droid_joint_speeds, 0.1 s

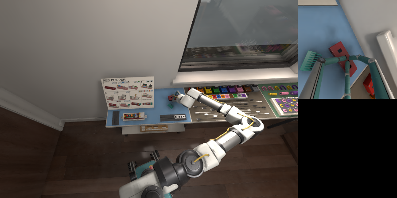R joints 92 91 -102 113 -127 49 -66, 542 -489 31, 60 -17 -78, 13 -94 31, 9, tips 0 -11 199, 11 6 200, -9 5 199. Torso joints 305. Base. Head -22 60. Camera 98 -36 1011, 46 -19 -87, -38 -92 0

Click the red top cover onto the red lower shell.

[0.06, 0.06, 0.11, 0.05, 0.13, 0.12, -0.13, 0.89, 0.000, -0.014, 0.001, 0.000, 0.000, 0.000, -0.020, 0.001, 0.006, 0.000, 0.000, 0.000, 0.00, 0.00, 0.00]
